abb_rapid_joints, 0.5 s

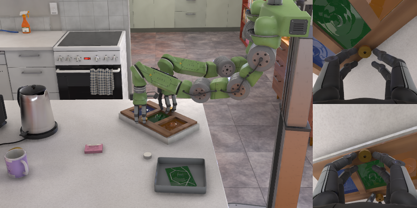R joints -23 -1 78 29 131 134 27, 517 -10 63, -1 0 -100, -60 80 0, 37, tips 18 -27 147, 18 26 147, -18 26 146, -18 -26 146. L joints -7 29 36 44 53 -139 -20, 628 127 63, 0 0 -100, -16 99 0, 36, tips 18 26 147, 18 -26 147, -18 -26 146, -18 26 146. Torso joints 779. Base. Camera 229 1769 918, 17 -89 -42, -98 -19 -1
T_ROB_R: MoveAbsJ [-23.3,-0.8,77.7,28.6,130.5,133.7,27.0], vmax, fine, tool0;
T_ROB_R: g_MoveTo 36.6;
T_ROB_R: Set_thumb [18.3,-26.5,147.0];
T_ROB_R: Set_index [18.4,26.0,146.9];
T_ROB_R: Set_middle [-18.4,25.8,146.4];
T_ROB_R: Set_ring [-18.4,-25.7,146.3];
T_ROB_L: MoveAbsJ [-7.4,29.0,35.7,43.8,53.4,-139.0,-20.0], vmax, fine, tool0;
T_ROB_L: g_MoveTo 36.2;
T_ROB_L: Set_thumb [18.2,26.0,147.0];
T_ROB_L: Set_index [18.4,-26.2,147.1];
T_ROB_L: Set_middle [-18.4,-25.7,146.4];
T_ROB_L: Set_ring [-18.4,25.6,146.4];
Set_torso [779.3];
Set_base [0.0,0.0,0.0];

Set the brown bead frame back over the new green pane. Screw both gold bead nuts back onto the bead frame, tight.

T_ROB_R: MoveAbsJ [-25.0,-6.0,85.9,23.8,132.6,130.4,-34.5], vmax, fine, tool0;
T_ROB_R: g_MoveTo 37.2;
T_ROB_R: Set_thumb [18.3,-25.8,147.0];
T_ROB_R: Set_index [18.4,25.9,146.9];
T_ROB_R: Set_middle [-18.4,26.1,146.5];
T_ROB_R: Set_ring [-18.4,-25.5,146.4];
T_ROB_L: MoveAbsJ [-6.0,21.5,49.8,35.7,51.1,-135.7,41.4], vmax, fine, tool0;
T_ROB_L: g_MoveTo 36.1;
T_ROB_L: Set_thumb [18.2,26.3,146.9];
T_ROB_L: Set_index [18.4,-26.1,147.2];
T_ROB_L: Set_middle [-18.4,-25.1,146.4];
Set_torso [777.9];
